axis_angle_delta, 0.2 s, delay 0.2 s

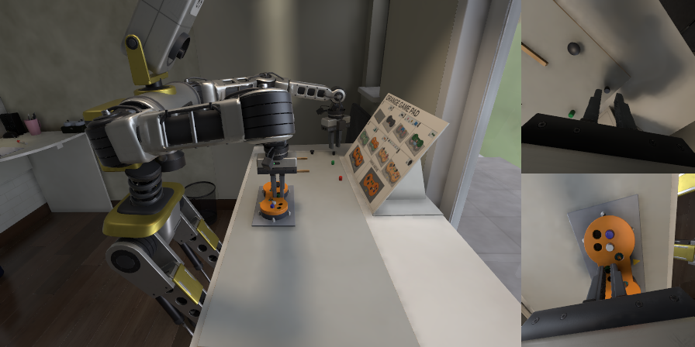R 345 12 58, 0 0 -100, -100 1 0, 10. L 574 421 53, 0 0 -100, 87 49 0, 24. Base. Camera 375 -712 470, -10 90 -43, 99 8 -7

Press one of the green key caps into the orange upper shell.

right position: 0.0 0.0 -0.7; gripper: 0.0
left position: -0.2 -0.1 -1.1
base: 0.0 0.0 0.0
